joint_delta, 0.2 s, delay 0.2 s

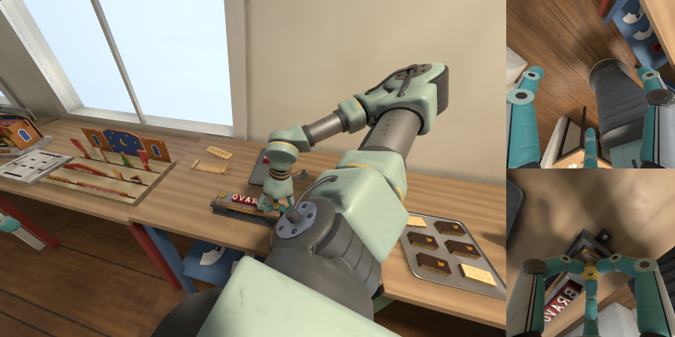R joints 44 115 -71 141 -117 72 80, 182 -464 58, 0 0 -100, -36 93 0, 20, tips 0 -18 131, 16 8 131, -15 10 131. L joints 119 16 -90 90 -104 121 -56, 451 29 318, 0 0 -100, 0 -100 0, 142, tips 0 82 147, 71 -41 147, -71 -41 147. Torso joints 348. Base. Head -62 39. Camera 64 -78 553, 36 -68 -64, -89 -47 0

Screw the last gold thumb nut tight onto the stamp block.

R491501506501497496460507t500496500i504502500m496501500 B500500500
